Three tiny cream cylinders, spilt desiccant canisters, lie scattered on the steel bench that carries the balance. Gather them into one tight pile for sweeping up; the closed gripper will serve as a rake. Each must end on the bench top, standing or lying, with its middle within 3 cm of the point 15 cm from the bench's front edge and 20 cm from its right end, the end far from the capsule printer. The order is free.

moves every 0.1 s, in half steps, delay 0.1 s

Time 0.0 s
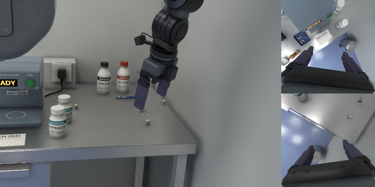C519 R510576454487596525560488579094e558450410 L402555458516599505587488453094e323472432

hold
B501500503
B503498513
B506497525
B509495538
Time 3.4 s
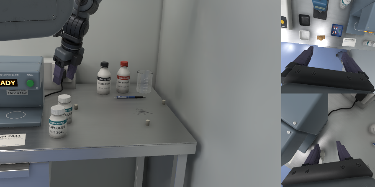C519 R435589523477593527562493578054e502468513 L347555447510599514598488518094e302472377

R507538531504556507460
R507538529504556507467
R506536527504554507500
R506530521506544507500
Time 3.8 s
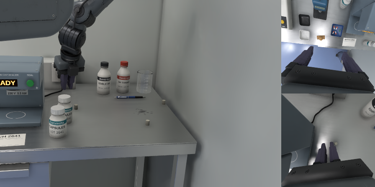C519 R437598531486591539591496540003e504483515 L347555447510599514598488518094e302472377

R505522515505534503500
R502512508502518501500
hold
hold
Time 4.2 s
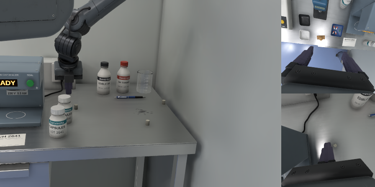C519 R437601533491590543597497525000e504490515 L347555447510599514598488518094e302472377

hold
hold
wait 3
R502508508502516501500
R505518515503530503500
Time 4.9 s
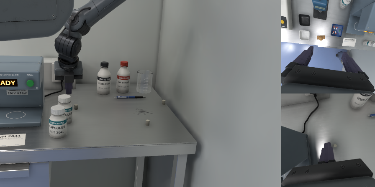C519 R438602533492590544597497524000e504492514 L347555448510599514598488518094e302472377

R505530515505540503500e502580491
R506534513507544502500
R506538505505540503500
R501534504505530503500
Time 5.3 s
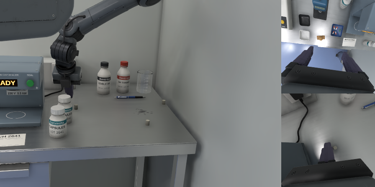C519 R439608536503588548600499494000e503510512 L347555447510599514598488518094e302472377

R504534501504516499500
R506532498
R512518499500502500500
R522504498500504500500
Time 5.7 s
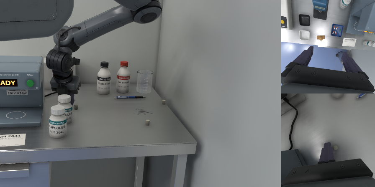C519 R440615536508587549599500484000e502516510 L347555447510599514598488518094e302472377

R536500496500512500500
R547500490500522500500
R555500488500530500500
R558500485500534500500
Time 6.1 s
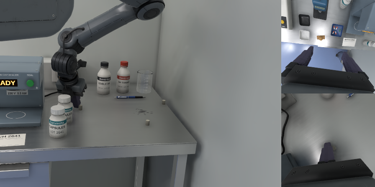C519 R448615534514587547596500472000e504512510 L347555447510599514598488518094e302472377

R561500480500534500500
R562500476500532500500
R559500472505526496500
R554498472510518493500
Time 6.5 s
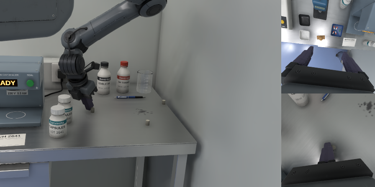C519 R463615529527586543585500447000e505510510 L347555448510599514598488518094e302472377

R549500469517508487500
R546498472522502483500
R545500468516500489500
R551500466507500496500
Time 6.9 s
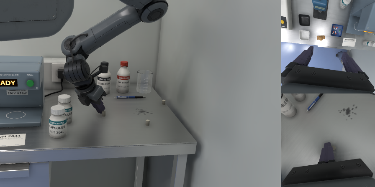C519 R473615522535577552583500444000e506517506 L347555447510599514598488518094e302472377

R557498469
R552500466
R546502466
R542500471
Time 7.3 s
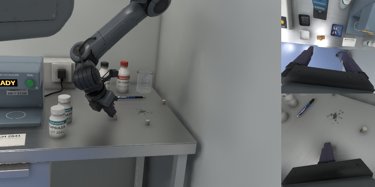C519 R484615516536576553583500444000e508505509 L347555447510599514598488518094e302472377

R535498477
R526500482
R517500487
R510496493
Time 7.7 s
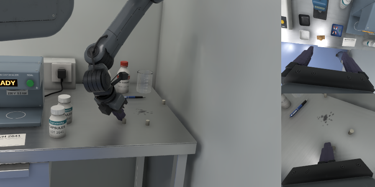C519 R491615511536576553583500444000e507498511 L347555447510599514598488518094e302472377

R504486499
R500476500500498500500
R499478498498494501500
R504484499498490501500
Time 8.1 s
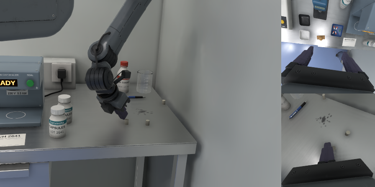C519 R491611510535577554584500445000e506493513 L347555447510599514598488518094e302472377

R507484502498488501500
R505482503499488502500
R501482504501486502500
R505488503501484502500e477510515
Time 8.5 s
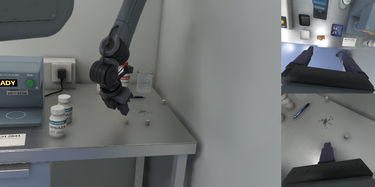C519 R493607510530578556589499454000e500486517 L347555448510599514598488518094e302472377

R518490503499484502500e498520501
R527490507501482502500e510520493
R528490509502482501500e514516492
R528492504500482500500e516506489
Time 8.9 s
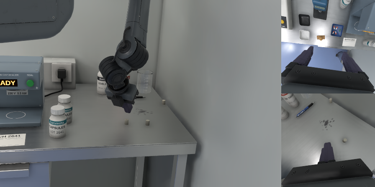C519 R498605511522578558594500466000e500490517 L347555448510599514598488518094e302471377

R532496503500480500500
R540496503501474502500
R539498499498474501500
R523500500498484501500
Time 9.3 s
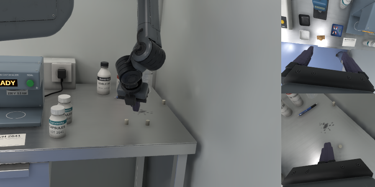C519 R506604511511579560599500483000e503490515 L347555447510599514598488518094e302472377

hold
hold
hold
R517504501500490500500
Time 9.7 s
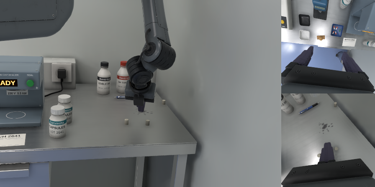C519 R506604511509579560599500485000e503490515 L347555447510599514598488518094e302472377

R536508502500476500500
R550512500498468499500
R552518499498464499500
R537528499498470501500
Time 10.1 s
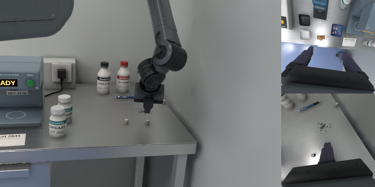C519 R514607511498580560600499504000e508492511 L347555447510599514598488518094e302472377

R520534498498480501500
R506534500500490500500
R496528501
R489516497
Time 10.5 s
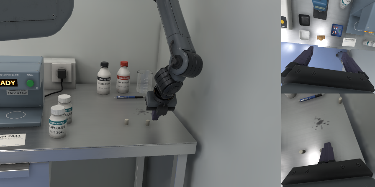C519 R518614511490580559599500517000e514496506 L347555447510599514598488518094e301472377

R480504495
R470500496
R463500494
R458500493
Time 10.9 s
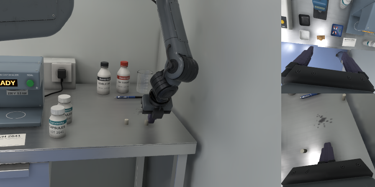C519 R512615510490580559599500517000e513496506 L347555448510599514598488518094e302472377

R456500492
R458500493
R467500493e491502505
R476500495
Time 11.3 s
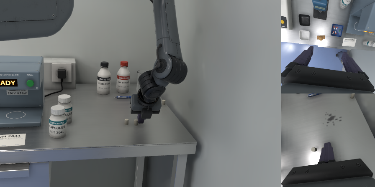C519 R503615508490580559599499517000e513497507 L347555447510599514598488518094e302472377

R483496499
R496486499
R502474501500502500500
R509464508500514500500
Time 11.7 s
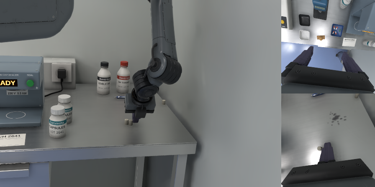C519 R502612508491580559599500516000e511495509 L347555447510599514598488518094e302472377

R511464517500526500500e477464521 Le499500498
R516470539500536500500
R521478558502544501500
R526488567502546499500
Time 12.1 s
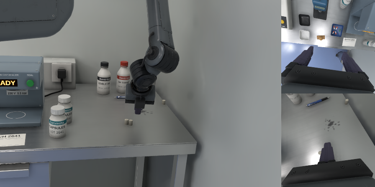C519 R504606514503580560600500495000e504486514 L347555447510599514598488518094e301472377

R524494568502546499500
R524496568502546499500
R526498565502544499500
R525498564499542498500
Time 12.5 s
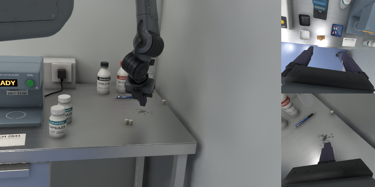C519 R510605531525579557591501458000e496474518 L347555448510599514598488518094e301472377

R524500568499546498500e492480500
R527498578499554498500e500502500
R531498583501558498500
R533500584501558498500
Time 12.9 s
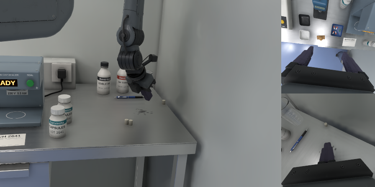C519 R515604545543578546573501431000e497473517 L347555448509599514598488518094e301472377

R534504582499558498500
R534508580499556498500
R533512563499548498500
R529516542499538498500
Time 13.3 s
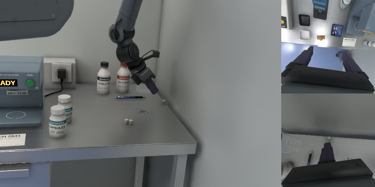C519 R523605563559577525538501408000e503489515 L347555448510599514598488518094e301472377

R519514522500522500500
R508506506500508500500
hold
hold
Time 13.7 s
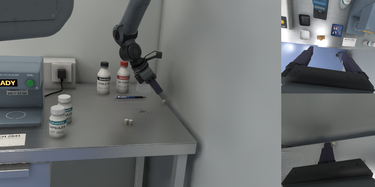C519 R526607567562577516525500403000e505497513 L347555448510599514598488518094e301472377

R517508508502508499500
R533514513501516498500
R532524509499516498500
R518530505500510500500
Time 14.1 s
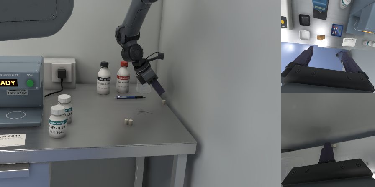C519 R531610569564576511516500401000e504505512 L347555448510599514598488518094e301472377

R508530500500504500500
R503524497
R502514487
R504502478500502500500
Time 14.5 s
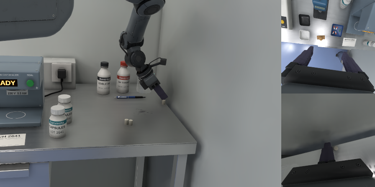C519 R533615568564576509514500401000e504510511 L347555447510599514598488518094e301472377

R506498469500510500500
R506500463500520500500
R508502462500528500500
R506500465500534500500
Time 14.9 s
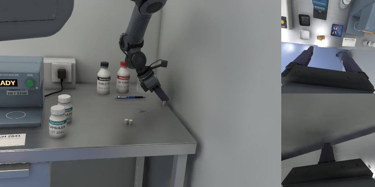C519 R534615561565576503504500400000e504510511 L347555447510599514598488518094e301472377

R503500468500536500500
R499500469500536500500
R499500467500536500500
R497500468500536500500
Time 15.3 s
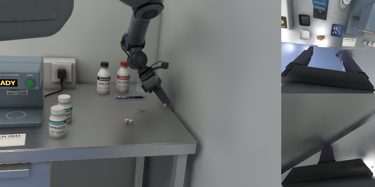C519 R534615554563576486477501403000e502515510 L347555447510599514598488518094e301472377

R495500470500536500500
R491502469500536500500e471516515
R489502470498534501500e466500520
R488498474500532500500e469492522
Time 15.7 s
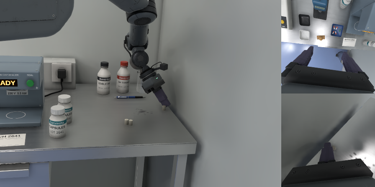C519 R532616547555577467449500414000e496518513 L347555447510599514598488518094e301472377

R483496472500530500500e480486516
R475498464500528500500e493482512
R469500457500520500500e514470504
R461500451e527460500
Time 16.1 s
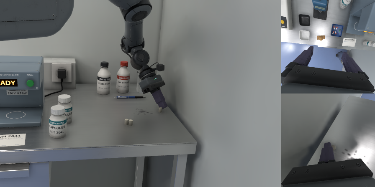C519 R528615540548577458434501425000e495513515 L347555447510599514598488518094e301472377

R458500448e529464498
R456500448e520468498
R454500451
R454500451
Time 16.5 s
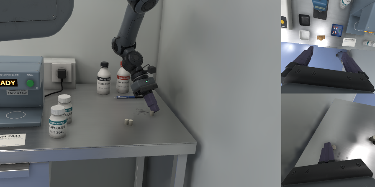C519 R519615529548577457433501426000e500506515 L347555447510599514598488518094e301472377

R454500451
R455500453
R458500456
R463500459
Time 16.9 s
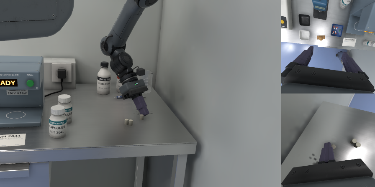C519 R509615519548577457433501426000e501503515 L347555447510599514598488518094e301472377

R470500467
R476502474
R482502482
R488500489
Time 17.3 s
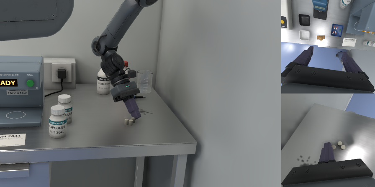C519 R502615512548577457433501426000e501503515 L347555447510599514598488518094e301472377

R494500493
hold
R500500500
hold
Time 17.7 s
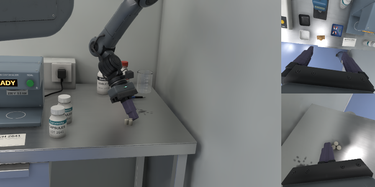C519 R501615511547577457432501426000e501503515 L347555447510599514598488518094e301472377

hold
R500492500
R500480500500500500540
R500466500500500500540
R499456498500500500540
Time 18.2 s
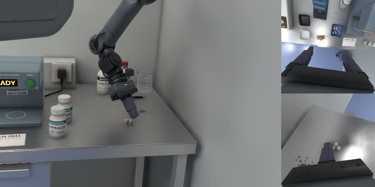C519 R501611511547577457433501426000e502500514 L347555447510599514598488518094e301472377

R496444493500500500540
R492434486498500499540
R485428477498500499540
R478426467500502500540
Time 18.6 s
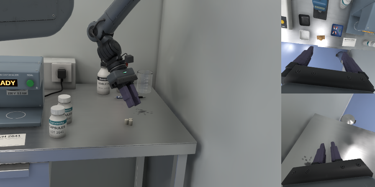C519 R499595507548577457433501426042e505489514 L347555448510599514598488518094e301472377

R477438463500502500540
R479454464498500501540e503462495
R485474477498500501530e499478498
R495490491e498490501
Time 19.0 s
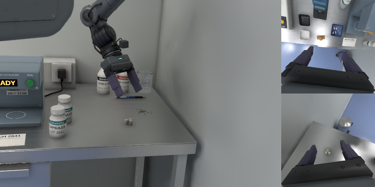C519 R495587501547577457432500426093e507480512 L347555448510599514598488518094e301472377

R499498498
hold
hold
hold
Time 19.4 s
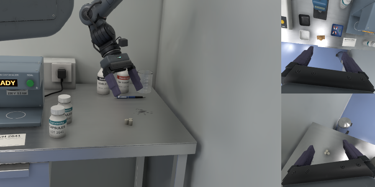C519 R495587500547577457432500426094e506480512 L347555447510599514598488518094e301472377

hold
hold
hold
hold
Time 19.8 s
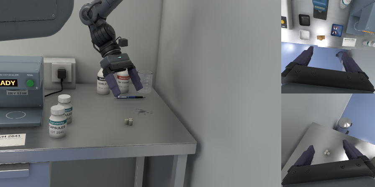C519 R495587500547577456432500426094e506480512 L347555447510599514598488518094e301472377

hold
hold
hold
hold
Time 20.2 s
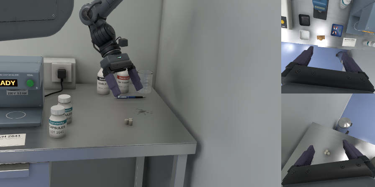C519 R495587500547577456432500426094e506480512 L347555447510599514598488518094e301472377

done
